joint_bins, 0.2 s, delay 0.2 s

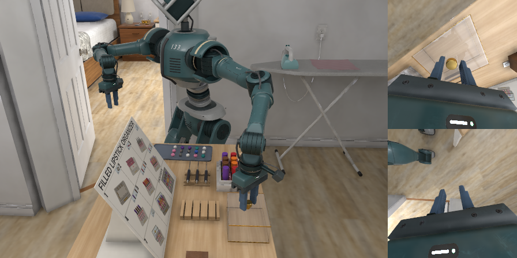R joints 79 44 -82 123 -97 94 144, 365 -142 149, 0 0 -100, 91 40 1, 33. L joints 84 87 -104 51 -78 75 58, 304 730 89, 0 0 -100, 100 10 0, 36. Torso joints 423. Base. Camera 895 1282 736, -52 -73 -44, -81 58 -1

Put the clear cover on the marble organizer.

128 128 128 128 128 128 128 76 128 128 128 128 128 128 128 78 128 128 128 128
